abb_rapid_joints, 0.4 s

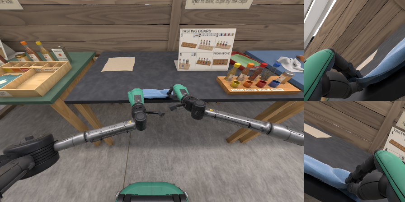R joints 63 55 -82 111 -17 -39 103, 592 -104 38, 54 32 -78, 80 7 59, 0, tips 14 39 125, 23 48 125, 7 50 126, -10 43 56, -22 42 51. L joints 52 30 -77 104 -38 -83 85, 586 86 35, 71 26 -65, -66 -4 -75, 0, tips 15 -38 126, 24 -51 126, 6 -50 125, -10 -43 56, -22 -42 51. Torso joints 219. Base. Head 0 38. Camera 152 0 448, 68 0 -73, 0 -100 0
T_ROB_R: MoveAbsJ [63.3,54.6,-81.7,111.0,-17.1,-38.9,103.2], vmax, fine, tool0;
T_ROB_R: g_MoveTo 0.0;
T_ROB_R: Set_thumb [13.8,39.1,125.4];
T_ROB_R: Set_index [23.5,47.6,124.8];
T_ROB_R: Set_middle [6.9,50.2,126.2];
T_ROB_R: Set_ring [-10.1,43.3,55.9];
T_ROB_R: Set_little [-22.0,41.7,50.9];
T_ROB_L: MoveAbsJ [51.9,30.3,-77.3,103.5,-37.8,-83.2,84.6], vmax, fine, tool0;
T_ROB_L: g_MoveTo 0.0;
T_ROB_L: Set_thumb [15.4,-38.0,125.9];
T_ROB_L: Set_index [24.5,-51.3,126.0];
T_ROB_L: Set_middle [6.3,-49.8,125.4];
T_ROB_L: Set_ring [-10.2,-43.4,55.7];
T_ROB_L: Set_little [-21.8,-41.8,50.7];
Set_torso [219.1];
Set_base [0.0,0.0,0.0];
Set_head [0.0,38.1];

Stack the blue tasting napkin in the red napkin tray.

T_ROB_R: MoveAbsJ [57.2,55.2,-79.6,112.2,-30.2,-40.1,109.5], vmax, fine, tool0;
T_ROB_R: Set_thumb [19.1,74.3,107.9];
T_ROB_R: Set_index [18.0,32.9,117.0];
T_ROB_R: Set_middle [4.0,33.3,116.2];
T_ROB_R: Set_ring [-9.9,43.7,55.3];
T_ROB_R: Set_little [-21.5,41.5,51.4];
T_ROB_L: MoveAbsJ [50.4,30.5,-79.1,103.2,-43.9,-84.3,88.3], vmax, fine, tool0;
T_ROB_L: Set_thumb [18.9,-74.9,107.5];
T_ROB_L: Set_index [18.3,-32.2,116.9];
T_ROB_L: Set_middle [4.4,-34.4,115.9];
T_ROB_L: Set_ring [-10.3,-43.7,55.4];
T_ROB_L: Set_little [-21.4,-41.7,50.7];
Set_base [-0.1,0.0,0.0];
